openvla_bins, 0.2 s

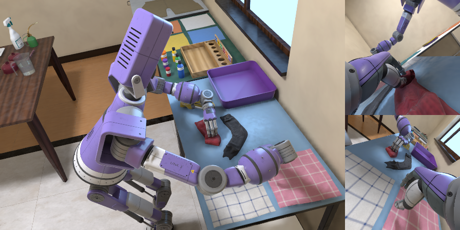R 389 213 1234, 13 74 66, -20 -63 75, 48, tips 15 15 124, 21 78 126, 4 79 125, -12 79 122. L 195 101 1496, 15 99 1, 6 -2 100, 2, tips 15 -41 123, 22 -58 125, 3 -57 125, -12 -53 122. Base. Camera 1876, -13 -74 -66

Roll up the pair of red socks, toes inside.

128 128 128 128 128 128 128 128 128 128 128 128 128 128 128 128 128 128 128 128 128 128 132 128 128 0 128 128 128 128 128 128 128 128 128 128 128 128 128 128 128
